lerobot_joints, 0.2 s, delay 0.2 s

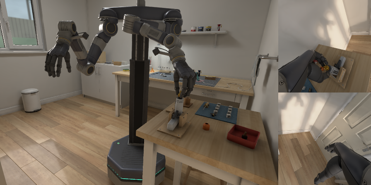R joints 57 35 -37 110 32 -98 -2, 473 -339 212, 0 0 -100, 100 0 0, 96, tips 15 -12 123, 21 106 124, 4 106 125, -13 107 122, -28 104 102. L joints -54 91 110 98 -68 -37 -31, 538 201 150, -1 0 -100, -91 -42 1, 21, tips 15 -28 124, 24 -65 125, 6 -65 125, -10 -40 66, -22 -40 59. Torso joints 629. Base. Camera 1178 45 335, -96 -3 -28, -4 100 3
{"right_j1.pos": 57.2, "right_j2.pos": 35.4, "right_j3.pos": -37.3, "right_j4.pos": 109.6, "right_j5.pos": 31.9, "right_j6.pos": -98.1, "right_j7.pos": -2.3, "right_grip.pos": 100, "right_thumb_x.pos": 14.9, "right_thumb_y.pos": -12.0, "right_thumb_z.pos": 123.1, "right_index_x.pos": 21.1, "right_index_y.pos": 105.6, "right_index_z.pos": 124.2, "right_middle_x.pos": 3.9, "right_middle_y.pos": 106.3, "right_middle_z.pos": 125.3, "right_ring_x.pos": -12.5, "right_ring_y.pos": 106.7, "right_ring_z.pos": 121.6, "right_little_x.pos": -28.1, "right_little_y.pos": 104.4, "right_little_z.pos": 102.2, "left_j1.pos": -54.0, "left_j2.pos": 90.6, "left_j3.pos": 109.8, "left_j4.pos": 98.2, "left_j5.pos": -68.5, "left_j6.pos": -37.0, "left_j7.pos": -31.3, "left_grip.pos": 22, "left_thumb_x.pos": 15.2, "left_thumb_y.pos": -28.5, "left_thumb_z.pos": 124.3, "left_index_x.pos": 24.1, "left_index_y.pos": -64.7, "left_index_z.pos": 125.4, "left_middle_x.pos": 6.3, "left_middle_y.pos": -64.6, "left_middle_z.pos": 125.4, "left_ring_x.pos": -9.6, "left_ring_y.pos": -40.4, "left_ring_z.pos": 65.5, "left_little_x.pos": -21.7, "left_little_y.pos": -39.6, "left_little_z.pos": 58.7, "t1.pos": 629.2, "forward.pos": 0.0, "left.pos": 0.0, "turn_left.pos": 0.0}

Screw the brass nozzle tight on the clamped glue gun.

{"right_j1.pos": 57.2, "right_j2.pos": 35.4, "right_j3.pos": -37.3, "right_j4.pos": 109.6, "right_j5.pos": 31.9, "right_j6.pos": -98.1, "right_j7.pos": -2.3, "right_grip.pos": 100, "right_thumb_x.pos": 14.9, "right_thumb_y.pos": -12.0, "right_thumb_z.pos": 123.1, "right_index_x.pos": 21.1, "right_index_y.pos": 105.6, "right_index_z.pos": 124.2, "right_middle_x.pos": 3.9, "right_middle_y.pos": 106.3, "right_middle_z.pos": 125.3, "right_ring_x.pos": -12.6, "right_ring_y.pos": 106.7, "right_ring_z.pos": 121.6, "right_little_x.pos": -28.2, "right_little_y.pos": 104.3, "right_little_z.pos": 102.2, "left_j1.pos": -57.8, "left_j2.pos": 85.7, "left_j3.pos": 104.2, "left_j4.pos": 90.1, "left_j5.pos": -101.3, "left_j6.pos": -41.3, "left_j7.pos": 26.0, "left_grip.pos": 14, "left_thumb_x.pos": 15.2, "left_thumb_y.pos": -33.0, "left_thumb_z.pos": 124.3, "left_index_x.pos": 24.1, "left_index_y.pos": -60.2, "left_index_z.pos": 125.4, "left_middle_x.pos": 6.3, "left_middle_y.pos": -60.1, "left_middle_z.pos": 125.4, "left_ring_x.pos": -9.6, "left_ring_y.pos": -40.4, "left_ring_z.pos": 65.2, "left_little_x.pos": -20.8, "left_little_y.pos": -39.6, "left_little_z.pos": 59.5, "t1.pos": 629.1, "forward.pos": 0.1, "left.pos": -0.1, "turn_left.pos": 0.0}
